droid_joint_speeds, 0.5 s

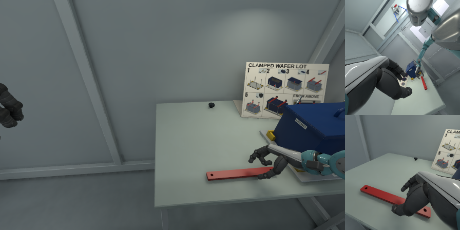R joints 80 79 -85 108 97 -25 25, 531 -290 779, -4 57 -82, 100 7 0, 29, tips 15 16 124, 15 77 125, 6 44 74. L joints 103 93 -62 115 158 -66 -54, 394 265 1081, 10 -56 -82, -16 80 -57, 34, tips 15 -23 124, 21 -71 125, 4 -72 125. Torso joints 161. Base. Head 0 36. Camera 223 0 1228, 81 0 -59, 0 -100 0

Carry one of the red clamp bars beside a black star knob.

[0.24, -0.02, -0.15, 0.06, -0.62, -0.23, 0.39, 0.70, 0.000, 0.000, 0.000, 0.000, 0.000, 0.000, 0.000, 0.000, 0.000, 0.00, 0.00, 0.00, 0.00, 0.00, 0.00, 0.00, 0.65, 0.000, 0.000, 0.000, 0.000, 0.000, 0.000, 0.000, 0.000, 0.000, 0.000, 0.000, 0.000, 0.000, 0.00, 0.00]
